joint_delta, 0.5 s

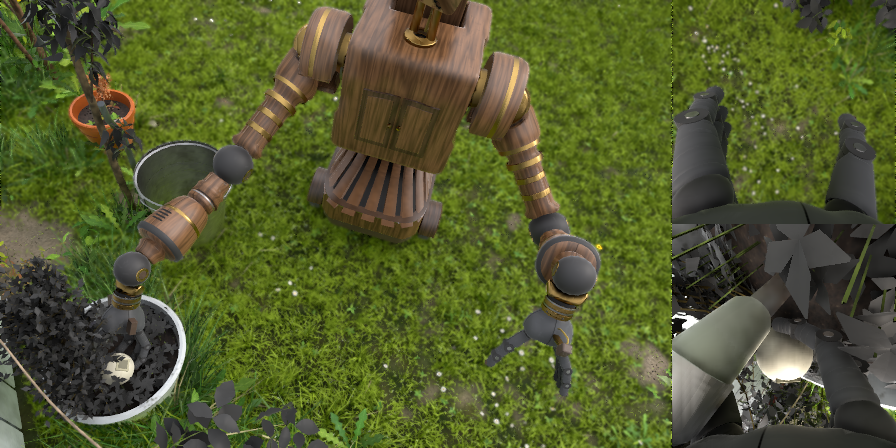R joints 49 20 33 27 -47 -166, 816 -460 213, 64 0 -77, -62 60 -51, 55, tips 0 -37 144, 23 -3 143, 0 35 147, -23 40 147. L joints 25 39 107 39 -96 100, 619 420 404, 52 0 -85, 0 -100 0, 126, tips 0 76 145, 23 -74 147, 0 -74 147, -23 -74 147. Torso joints 141. Camera 1094 22 1316, -61 -8 -79, -27 95 12

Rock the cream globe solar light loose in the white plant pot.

R480499541468481534486t500508499i500509505m500493499r500491499
